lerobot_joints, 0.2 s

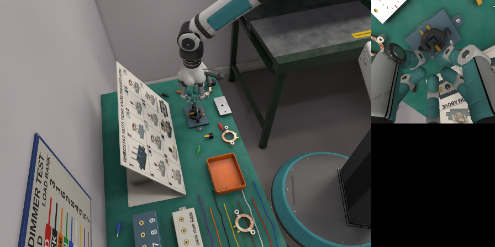R joints 0 52 78 0 50 -22, 700 0 128, 0 0 -100, 93 37 0, 23, tips 0 -21 145, 19 -6 144, 11 15 144, -11 15 144, -17 -6 144. Torso joints 753. Camera 555 717 884, 16 -60 -78, -98 -17 -7
{"j1.pos": 0.1, "j2.pos": 51.7, "j3.pos": 77.8, "j4.pos": 0.1, "j5.pos": 50.4, "j6.pos": -22.0, "grip.pos": 15, "thumb_x.pos": 0.0, "thumb_y.pos": -21.2, "thumb_z.pos": 144.9, "index_x.pos": 18.5, "index_y.pos": -6.1, "index_z.pos": 143.9, "middle_x.pos": 11.4, "middle_y.pos": 15.2, "middle_z.pos": 144.0, "ring_x.pos": -11.0, "ring_y.pos": 15.1, "ring_z.pos": 144.1, "little_x.pos": -17.1, "little_y.pos": -5.8, "little_z.pos": 143.9, "t1.pos": 753.3}

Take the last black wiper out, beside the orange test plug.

{"j1.pos": 0.1, "j2.pos": 51.9, "j3.pos": 77.7, "j4.pos": 0.2, "j5.pos": 50.3, "j6.pos": -22.1, "grip.pos": 11, "thumb_x.pos": 0.0, "thumb_y.pos": -17.3, "thumb_z.pos": 143.3, "index_x.pos": 13.2, "index_y.pos": -4.3, "index_z.pos": 141.8, "middle_x.pos": 7.8, "middle_y.pos": 11.4, "middle_z.pos": 141.9, "ring_x.pos": -7.5, "ring_y.pos": 10.8, "ring_z.pos": 142.0, "little_x.pos": -12.3, "little_y.pos": -4.5, "little_z.pos": 141.9, "t1.pos": 753.3}
